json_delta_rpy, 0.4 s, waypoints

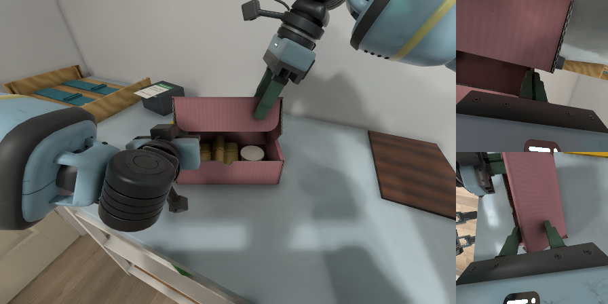R 580 -62 161, -5 38 -92, 100 -1 -5, 49. L 570 104 97, 95 0 -30, -1 100 -2, 3. Base. Head 0 40. Camera 231 0 332, 77 0 -64, 0 -100 0

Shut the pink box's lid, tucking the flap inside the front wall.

{"right": {"position": {"x": 1.4, "y": -0.9, "z": -1.1}, "rotation": {"roll": 0.0, "pitch": -0.2, "yaw": -0.5}, "grip": 0.43}, "left": {"position": {"x": -9.5, "y": 0.0, "z": 1.7}, "rotation": {"roll": -0.4, "pitch": -0.5, "yaw": -0.4}, "grip": 0.18}, "base": {"forward": 0.0, "left": 0.1, "turn_left": 0.0}}
